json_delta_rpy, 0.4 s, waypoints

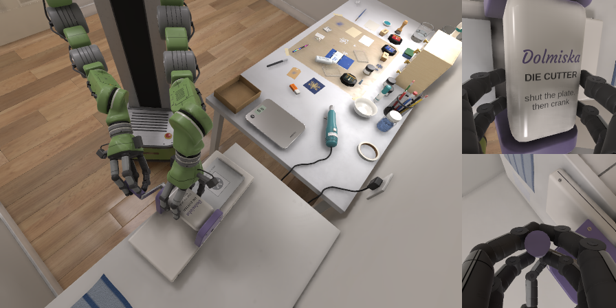R 762 149 134, 89 29 -36, -45 38 -81, 0, tips 21 -5 145, 18 4 144, -18 12 146, -18 -13 148. L 786 277 110, 38 -8 -92, 72 -60 35, 73, tips 19 47 146, 18 -42 146, -18 -45 146, -18 42 146. Camera 1012 312 771, -50 14 -86, 4 99 14

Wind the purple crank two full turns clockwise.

{"right": {"position": {"x": -0.6, "y": -2.2, "z": -60.7}, "rotation": {"roll": -12.1, "pitch": -13.2, "yaw": -0.6}, "thumb": {"thumb_x": -2.1, "thumb_y": 24.0, "thumb_z": -16.4}, "index": {"index_x": 0.0, "index_y": -32.8, "index_z": -23.9}, "middle": {"middle_x": 0.0, "middle_y": -39.7, "middle_z": -26.2}, "ring": {"ring_x": 0.0, "ring_y": 42.5, "ring_z": -30.4}}, "left": {"position": {"x": -2.0, "y": -0.1, "z": -7.9}, "rotation": {"roll": -0.7, "pitch": -0.1, "yaw": 0.0}, "grip": 0.46, "thumb": {"thumb_x": -0.2, "thumb_y": -31.2, "thumb_z": -4.9}, "index": {"index_x": 0.0, "index_y": 45.7, "index_z": -13.9}, "middle": {"middle_x": 0.0, "middle_y": 45.6, "middle_z": -12.9}, "ring": {"ring_x": 0.0, "ring_y": -46.3, "ring_z": -14.9}}}
